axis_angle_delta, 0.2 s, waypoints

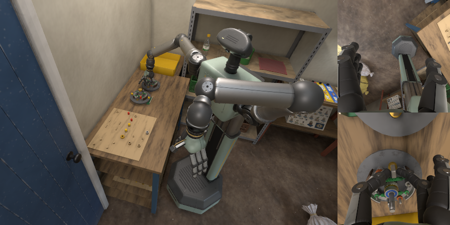R 148 -761 73, 6 -5 -100, 71 -70 8, 10, tips 0 -15 144, 23 81 144, 0 13 147, -23 78 145. L 493 265 508, 0 0 -100, 0 -100 0, 126, tips 0 76 145, 23 -74 147, 0 -74 147, -23 -74 147. Base. Camera 809 546 1135, -42 -58 -70, -85 52 8

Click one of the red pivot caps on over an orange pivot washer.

right position: -0.1 0.0 0.7; gripper: 1.0; thumb: 0.0 -0.1 0.0; index: 0.0 -0.1 0.0; middle: 0.0 0.0 0.0; ring: 0.0 0.0 0.0
left position: 0.0 0.0 0.0; rotation: -0.78 0.62 0.07 0.1
base: 0.0 0.0 0.0
